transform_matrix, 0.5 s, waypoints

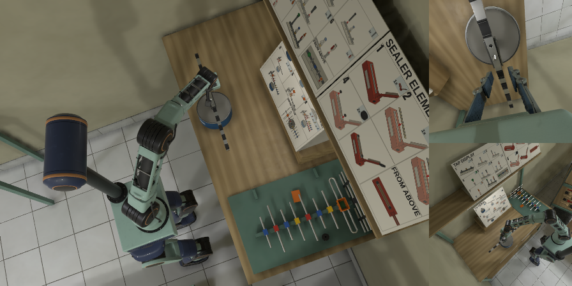R 428 440 173, 1 32 -95, -100 3 0, 42. Base. Camera 370 -372 1782, 0 33 -94, 94 -32 -11
matrix: -0.032 -0.999 0.006 0.428 -0.946 0.032 0.322 0.440 -0.322 0.005 -0.947 0.173; gripper: 0.042
base: 0.000 0.000 0.000

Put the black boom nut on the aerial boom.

matrix: -0.051 -0.999 0.005 0.433 -0.944 0.050 0.325 0.403 -0.325 0.012 -0.946 0.212
